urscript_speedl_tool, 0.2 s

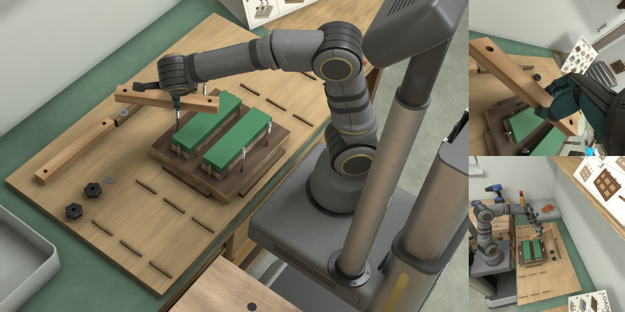R -54 1135 1075, -1 100 0, 16 0 99, 24, tips 12 22 104, 18 58 105, 4 59 105. Base. Camera 1326, 5 78 63, 100 -6 0

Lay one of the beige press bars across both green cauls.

speedl(in_tool([-0.147, -0.040, 0.000, 0.01, -0.01, 0.72]), a=5)
rq_move(226)
set_thumb([0.000, 0.000, 0.000])
set_index([0.000, 0.000, 0.000])
set_middle([0.000, 0.000, 0.000])
set_base([0.000, 0.000, 0.00])
